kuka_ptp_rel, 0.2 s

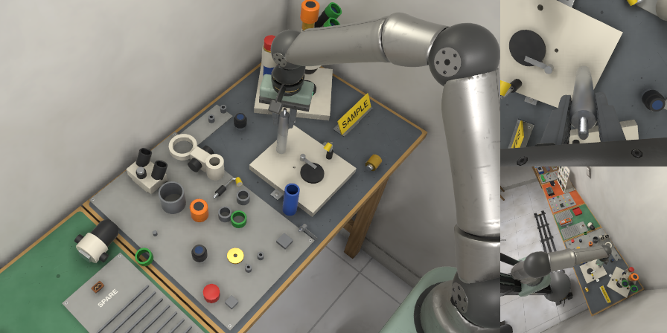R joints 36 41 32 92 -25 55 -114, 585 -135 135, 0 0 -100, 88 48 0, 24. Torso joints 505. Base. Camera 113 512 1118, 37 -42 -83, -74 -67 1

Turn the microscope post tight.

PTP_REL {A1 -0.95, A2 -0.31, A3 -1.40, A4 -0.07, A5 1.11, A6 -0.26, A7 4.64}
GRIP(0.3)
